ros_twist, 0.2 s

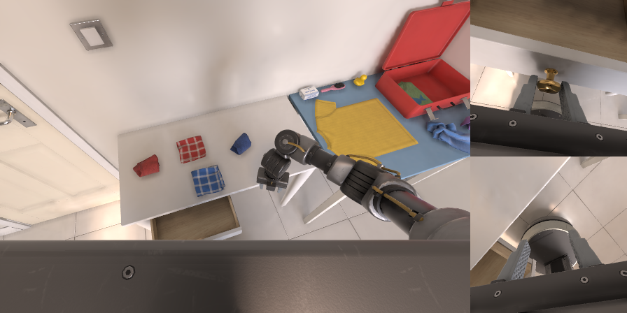R 426 -144 832, -2 -6 -100, -25 -97 6, 60. L 199 140 684, 68 21 -70, 30 -95 0, 34. Base. Head 0 60. Camera 117 -1 1621, 50 0 -87, 0 -100 0

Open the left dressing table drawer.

right_twist: {linear: {x: 0.000, y: 0.000, z: 0.000}, angular: {x: 0.00, y: 0.00, z: 0.00}}
right_gripper: {position: 0.060}
left_twist: {linear: {x: -0.025, y: -0.011, z: 0.000}, angular: {x: 0.01, y: 0.05, z: -0.04}}
left_gripper: {position: 0.024}
cmd_vel: {linear: {x: 0.000, y: 0.000}, angular: {z: 0.00}}
head: {pan: 0.00, tilt: 0.00}
